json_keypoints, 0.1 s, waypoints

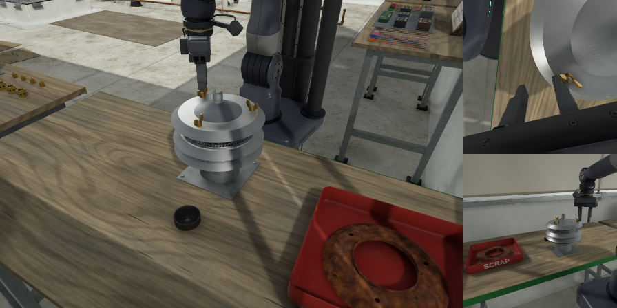R 368 20 194, 0 1 -100, 77 64 1, 38. Base. Camera 891 510 507, -64 -49 -60, -61 79 0
{"arm": {"points": [367.1, 19.2, 314.2, 345.4, 1.4, 194.0, 389.8, 38.4, 194.4]}, "base": [0.0, 0.0, 0.000]}

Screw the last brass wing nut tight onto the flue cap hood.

{"arm": {"points": [363.9, 41.6, 314.2, 342.6, 21.9, 194.3, 384.3, 61.9, 194.2]}, "base": [-0.1, 0.7, 0.000]}
